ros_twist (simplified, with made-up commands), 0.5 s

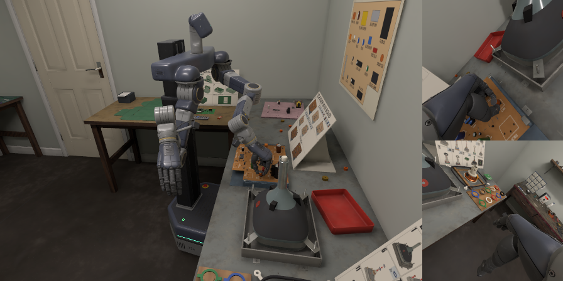R 201 -602 918, 0 0 -100, 50 -86 0, 96, tips 15 -12 123, 21 106 124, 4 106 125, -13 107 122, -28 104 102. L 436 -295 804, -1 0 -100, -100 7 1, 6, tips 15 -31 124, 16 -59 125, 6 -45 63, -10 -43 55, -22 -42 51. Base. Camera 607 -1210 1443, -36 81 -46, 93 37 -6

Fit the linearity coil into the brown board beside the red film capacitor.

right_twist: {linear: {x: 0.000, y: 0.000, z: 0.000}, angular: {x: 0.00, y: 0.00, z: 0.00}}
right_gripper: {position: 0.096}
right_thumb: {thumb_x: 0.000, thumb_y: 0.000, thumb_z: 0.000}
right_index: {index_x: 0.000, index_y: 0.000, index_z: 0.000}
right_middle: {middle_x: 0.000, middle_y: 0.000, middle_z: 0.000}
right_ring: {ring_x: 0.000, ring_y: 0.000, ring_z: 0.000}
right_little: {little_x: 0.000, little_y: 0.000, little_z: 0.000}
left_twist: {linear: {x: 0.000, y: 0.001, z: -0.006}, angular: {x: 0.01, y: 0.01, z: 0.00}}
left_gripper: {position: 0.000}
left_thumb: {thumb_x: 0.000, thumb_y: 0.000, thumb_z: 0.000}
left_index: {index_x: 0.000, index_y: 0.000, index_z: 0.000}
left_middle: {middle_x: 0.000, middle_y: 0.000, middle_z: 0.000}
left_ring: {ring_x: 0.000, ring_y: 0.000, ring_z: 0.000}
left_little: {little_x: 0.000, little_y: 0.000, little_z: 0.000}
cmd_vel: {linear: {x: 0.000, y: 0.000}, angular: {z: 0.000}}
